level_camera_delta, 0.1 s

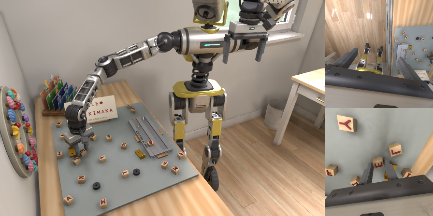R -356 727 773, -6 100 6, -67 0 -74, 32. L 275 291 767, 0 100 0, -99 0 -16, 110. Base. Camera 766, 0 54 84, 100 0 0

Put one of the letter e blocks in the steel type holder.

R500502500 L500500500 B500500500
